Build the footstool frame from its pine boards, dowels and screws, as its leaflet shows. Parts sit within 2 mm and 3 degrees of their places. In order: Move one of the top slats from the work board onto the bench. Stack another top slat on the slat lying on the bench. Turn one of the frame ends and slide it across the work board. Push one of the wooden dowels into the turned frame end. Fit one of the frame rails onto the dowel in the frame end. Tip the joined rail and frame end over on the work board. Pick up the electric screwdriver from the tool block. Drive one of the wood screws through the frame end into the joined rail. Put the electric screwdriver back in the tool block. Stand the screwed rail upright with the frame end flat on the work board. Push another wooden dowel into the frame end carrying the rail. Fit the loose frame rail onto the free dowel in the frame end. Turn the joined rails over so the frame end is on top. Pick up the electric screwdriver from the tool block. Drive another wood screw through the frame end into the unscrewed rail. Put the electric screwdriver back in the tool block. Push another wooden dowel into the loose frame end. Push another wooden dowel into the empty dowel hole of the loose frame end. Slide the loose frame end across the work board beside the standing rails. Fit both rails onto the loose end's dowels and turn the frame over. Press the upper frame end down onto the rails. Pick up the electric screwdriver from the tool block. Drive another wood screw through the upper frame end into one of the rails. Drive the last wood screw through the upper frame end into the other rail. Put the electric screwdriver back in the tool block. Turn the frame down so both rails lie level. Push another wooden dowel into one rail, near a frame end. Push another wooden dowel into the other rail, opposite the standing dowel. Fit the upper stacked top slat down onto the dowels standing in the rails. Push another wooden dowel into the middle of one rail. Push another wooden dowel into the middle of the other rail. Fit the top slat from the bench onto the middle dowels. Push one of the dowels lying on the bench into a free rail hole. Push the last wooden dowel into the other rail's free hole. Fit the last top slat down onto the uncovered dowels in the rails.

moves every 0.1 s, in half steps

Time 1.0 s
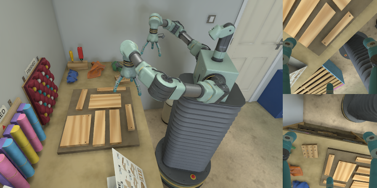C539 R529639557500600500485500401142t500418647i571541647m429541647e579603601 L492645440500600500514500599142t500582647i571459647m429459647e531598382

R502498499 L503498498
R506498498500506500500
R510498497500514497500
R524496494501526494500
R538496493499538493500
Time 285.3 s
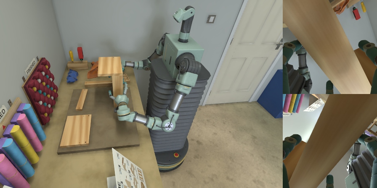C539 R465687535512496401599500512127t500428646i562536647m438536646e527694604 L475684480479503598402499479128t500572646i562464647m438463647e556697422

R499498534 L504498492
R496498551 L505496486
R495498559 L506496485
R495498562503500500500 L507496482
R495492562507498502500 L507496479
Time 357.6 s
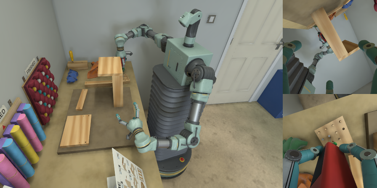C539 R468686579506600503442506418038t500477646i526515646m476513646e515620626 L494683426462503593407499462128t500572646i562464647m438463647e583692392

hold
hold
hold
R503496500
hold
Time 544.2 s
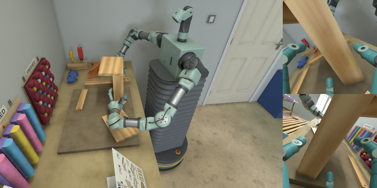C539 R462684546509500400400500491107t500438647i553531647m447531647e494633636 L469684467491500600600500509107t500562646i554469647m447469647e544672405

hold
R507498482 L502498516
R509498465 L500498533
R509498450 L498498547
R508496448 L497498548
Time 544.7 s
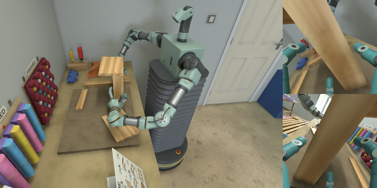C539 R463685541509500400400500491107t500438647i553531647m447531647e493633634 L469684472491500600600500509107t500562646i554469647m447469647e544673407

R507496454 L497498542
R506496465e480502480 L501498534
R504498479 L502496519
hold
L503496500
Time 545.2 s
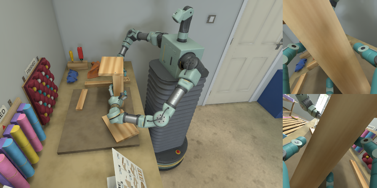C539 R463685535509500400400500491107t500438647i553531647m447531647e490634631 L468684478491500600600500509107t500562646i554469647m447469647e543675409

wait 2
Rt500506500i493496500m504497500 Lt500494500i494504499m506504499
Ri492495500 Li491505499m508505499
Ri496498500m504497500 Li496502500m503502500
Ri496498500m504498500 Li496502500m504502500
Rt500496500m505498500 Lt500496500i492505500m508505500
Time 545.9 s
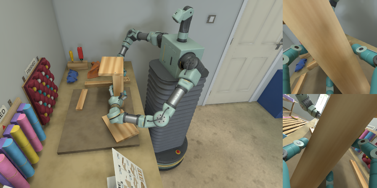C539 R463685535509500400400500491096t500443647i547528647m451528647e490634631 L468684478491500600600500509095t500557646i548472646m452472647e543675409

Rt500502500i493496500m507496500 Lt500483499i474515496m526515496
Rt500517499i477486496m523487497 Lt500469495i461523487m539523487
Rt500535494i461477487m539478488 Lt500467494i467522488m533522488
R503496498t500536492i463477485m537478486 Lt500475497i489516496m510516496
Rt500535493i479479491m520480491 Lt500483499i514512503m485512503
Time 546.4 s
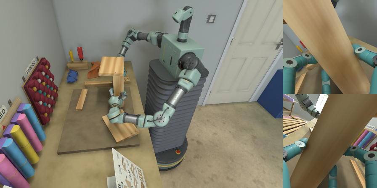C539 R463685535509500400400500491062t500444647i519523642m480523643e490634631 L468684478491500600600500509061t500556646i520477642m481477642e543675409

Rt500527496i505483500m494484500 Lt500489500i521508504m478508504
Rt500520498i516487503m483488503 Lt500493500i521505503m479505503
Rt500516499i517490503m482491503 Lt500495500i515503501m486503501
Rt500514499i514492502m486493502 Lt500496500i509501500m492501500
Rt500517499i509493501m491494501 Lt500494501m495501500
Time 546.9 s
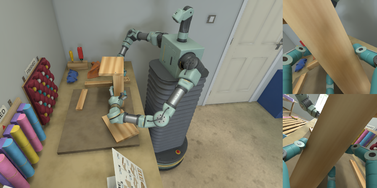C539 R463684535509500400400500491074t500443646i531523646m467523646e490634631 L468684478491500600600500509086t500558646i541476647m459477647e543675409

Rt500526497i495483497m505485497 L502498499t500485500i491509498m509508498
R500498497500498500500t500537492i479475489m522476490 Lt500472497i474518493m526518493
R500498497500496500500t500545488i471470483m530471484 L500498500500502500500t500463492i464525485m536524485
R498498497i474471484m527472485 L500498500500504500500t500462492i471524487m529523487
R499496498500496500500t500542490i484471488m516472489 L498498501t500455488i478527487m521526487
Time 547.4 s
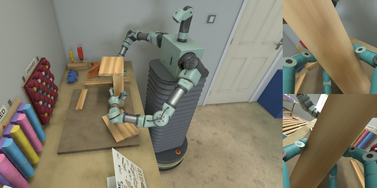C539 R463685535510500400400500490062t500444646i521522643m478522643e489634631 L468684478492500600600500508064t500557646i523478643m477479643e542674410

R499496498500496500500i493471491m507472492 L497498500500504500500t500457490i491527492m509527492
R500498497i495471492m504472493 Li494528493m505527493
R500498497500496503500i496470492m503472493 L500498500500504503500i496528493m504528493
Ri497470492m503471493 Li497529493m503528493
Ri498469493m502471493 L503498500i498529493m502528493
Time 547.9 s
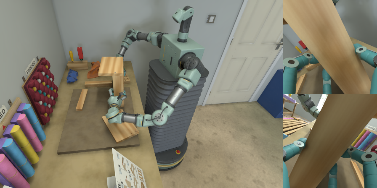C539 R462684535512500401401500488060t500442646i519521643m480520643e488634630 L467684478494500600600500506059t500559646i519480643m481480643e540674410

Ri500469493m501471493 Li500529493m501528493
Rt500544490i501469493m500471493 Li501530493m500529494
R503498498500496500500 Li502530493m498529494
hold
hold
R503480498 L503480500
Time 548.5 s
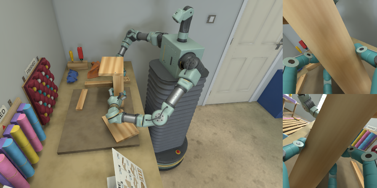C539 R462684534512500401401500488060t500441646i519520643m480520643e488634630 L467684478493500600600500507060t500560646i519481643m480481643e540674410

R502462496 L504464499
R503448488 L510450490500502500500
R506448472500492500500 L517448477500498500500
R510450447500486500500 L530450451500494500500t500455490m501528493
R508452423498482501500 L539452429501490502500
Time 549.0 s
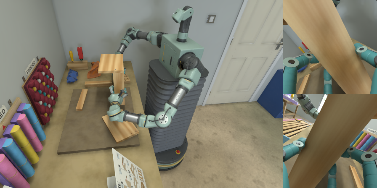C539 R463676529515500401401500485061t500441646i519520643m479519643e488630631 L470676473490501599599500510060t500560646i519481643m479482643e544671405

R508458403498480501500 L547460410501486502500
R509468394498476501500 L550468405501484502500
R509476391500474500500 L554476403501484502500i503529494
R509478391500474500500 L552476404501484502500
R511476390500476500500 L552478404501484502500
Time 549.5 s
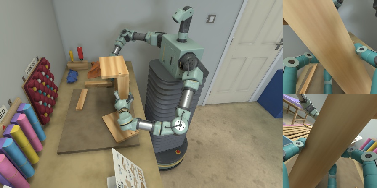C539 R464670506531500405405500469061t500441646i519520643m479519643e476629615 L479670452475500597597501525060t500560646i519481643m479482643e563667392

R511478390500476500500 L553478406500484500500e574478465
R511478390500476500500 L552478407500484500500
R511478390500476500500e455490383 L551478410501484502500
R512476392498478501500e460492377 L550478411501484502500
R512478392498478501500 L550480411501484502500
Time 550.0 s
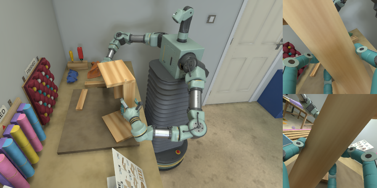C539 R466666482545500410410500455061t500441646i519520643m479519643e466629592 L490666430460500592592501540060t500560646i519481643m479482643e582661384

R512480392500476500500 L549480414500486500500
R511486393500476500500 L548488415500486500500
R511498403500480500500 L544498426500486500500
R511510420498482501500 L538510438501488502500
R509522450 L526522462i504529495
